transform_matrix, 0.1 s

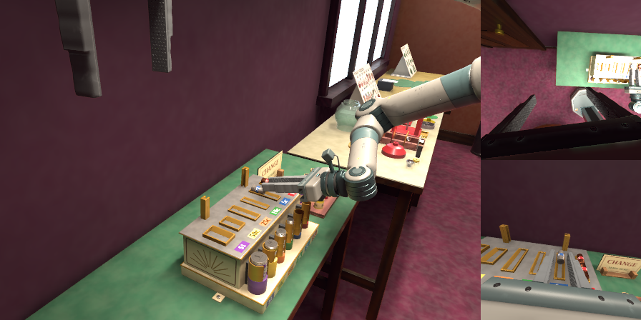R 635 -166 172, 93 -19 -31, -20 -98 0, 32. L 686 375 585, 0 0 -100, 0 -100 0, 128. Base. Camera 431 725 673, 29 -86 -43, -94 -33 4
right matrix: 0.308 -0.202 0.930 0.635 -0.065 -0.979 -0.192 -0.166 0.949 -0.001 -0.315 0.172; gripper: 0.032
left matrix: 1.000 0.000 -0.002 0.686 0.000 -1.000 0.000 0.375 -0.002 0.000 -1.000 0.585; gripper: 0.128
base: 0.000 0.000 0.000

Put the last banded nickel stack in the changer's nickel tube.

right matrix: 0.207 -0.193 0.959 0.640 -0.036 -0.981 -0.190 -0.171 0.978 0.004 -0.210 0.169
